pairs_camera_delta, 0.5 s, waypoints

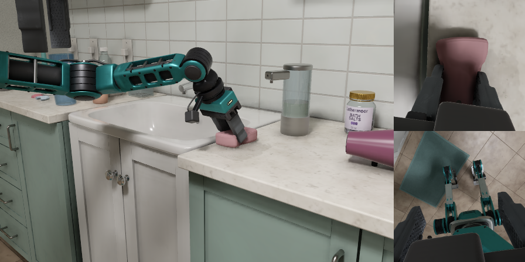R -206 -125 540, 1 96 26, 3 26 -96, 94. L 92 8 962, 45 74 50, 62 15 -77, 40. Camera 1145, -1 -96 -26

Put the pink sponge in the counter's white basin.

R: position x=+0 y=+0 z=+0 rotation rx=-0.1 ry=+0.0 rz=+0.0 | L: position x=-12 y=+1 z=+11 rotation rx=+0.2 ry=-0.4 rz=+0.7 grip=-2
